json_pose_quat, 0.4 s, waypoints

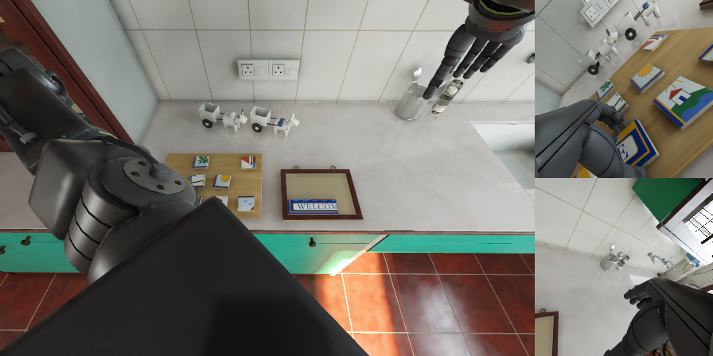R 529 93 467, 0 0 -100, 100 0 0, 81, tips 13 -10 103, 18 89 104, 3 90 105, -11 90 102, -24 88 86. L 156 479 23, 1 1 -100, -72 -69 -1, 52, tips 12 -6 105, 20 -71 105, 5 -72 105, -9 -34 53, -18 -33 48. Base. Head 46 55. Camera 102 55 658, 40 41 -82, 72 -70 0
{"right": {"position": [0.529, 0.093, 0.467], "rotation": [0.000, -0.707, -0.707, 0.001], "gripper": 0.081, "thumb": [0.013, -0.010, 0.103], "index": [0.018, 0.089, 0.104], "middle": [0.003, 0.090, 0.105], "ring": [-0.011, 0.090, 0.102], "little": [-0.024, 0.088, 0.086]}, "left": {"position": [0.156, 0.479, 0.023], "rotation": [0.005, -0.919, 0.394, -0.001], "gripper": 0.052, "thumb": [0.012, -0.006, 0.105], "index": [0.020, -0.071, 0.105], "middle": [0.005, -0.072, 0.105], "ring": [-0.009, -0.034, 0.053], "little": [-0.018, -0.033, 0.048]}, "base": [0.000, 0.000, 0.000], "head": [0.802, 0.960]}

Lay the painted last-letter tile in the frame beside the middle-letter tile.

{"left": {"position": [0.170, 0.465, 0.039], "rotation": [0.006, -0.918, 0.397, -0.001], "gripper": 0.037, "thumb": [0.012, -0.011, 0.105], "index": [0.020, -0.068, 0.105], "middle": [0.005, -0.071, 0.105], "ring": [-0.009, -0.034, 0.051], "little": [-0.018, -0.034, 0.046]}, "base": [0.001, -0.001, 0.001]}
